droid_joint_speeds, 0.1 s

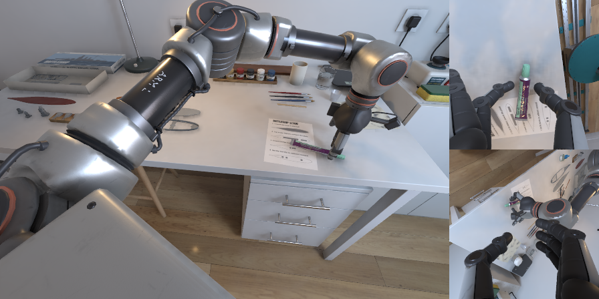R joints 108 39 -74 85 128 -83 -38, 620 -137 282, 0 68 -73, -6 73 68, 40, tips 0 -30 145, 23 28 146, 0 28 146, -23 28 146. L joints 107 9 -113 64 -66 80 -125, 615 19 30, 0 0 -100, -99 -10 0, 33, tips 0 26 145, 23 -102 129, 0 -25 147, -23 -102 129. Torso joints 444. Camera 116 47 426, 57 40 -71, 57 -82 0

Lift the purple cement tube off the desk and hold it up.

[0.00, 0.00, 0.00, 0.00, 0.00, 0.00, 0.00, 0.68, 0.000, 0.000, 0.000, 0.000, 0.000, 0.000, 0.000, 0.000, 0.000, 0.000, 0.000, 0.000, -0.03, 0.01, -0.01, 0.01, -0.02, -0.03, 0.00, 0.73, 0.000, 0.000, 0.000, 0.000, 0.000, 0.000, 0.000, 0.000, 0.000, 0.000, 0.000, 0.000, 0.000]
